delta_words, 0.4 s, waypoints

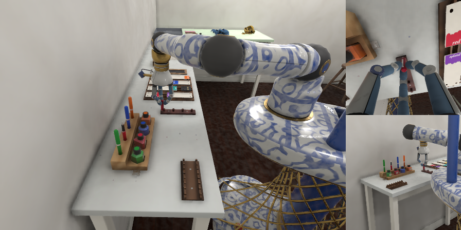R -41 415 717, 0 100 0, 72 0 69, 9, tips 0 -11 147, 11 7 147, -11 6 146. Base. Camera 471, 1 56 83, 100 -2 0

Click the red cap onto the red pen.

R up 14 cw 1 close 9t500512494i485491491m512493493 B500500500
